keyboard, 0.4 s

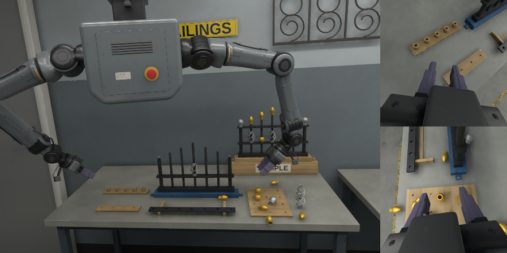R 311 549 1288, -68 74 3, 3 -1 100, 58. L -522 530 1310, 56 70 44, 62 0 -79, 29. Base. Camera 1468, -1 24 97, 100 6 0

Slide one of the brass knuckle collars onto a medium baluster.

R> a7 f64 s22 k1 e4 j2
